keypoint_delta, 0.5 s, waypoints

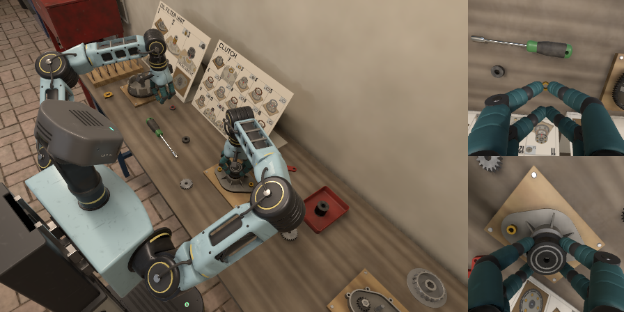R 45 771 600, 0 100 0, -99 1 14, 30, tips 19 -22 131, 19 24 131, -19 24 131, -19 -22 131. L -231 709 880, 0 100 0, -68 0 73, 4, tips 18 9 131, 19 -11 131, -19 -5 130, -19 5 130. Base. Camera 850, 4 76 65, 100 -5 0

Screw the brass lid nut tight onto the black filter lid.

R499513499486500503515500499t499512496i500480493m500480493r500520493 L500500500503500497497500504t500486494i498522488m500519489r500480488 B500500500
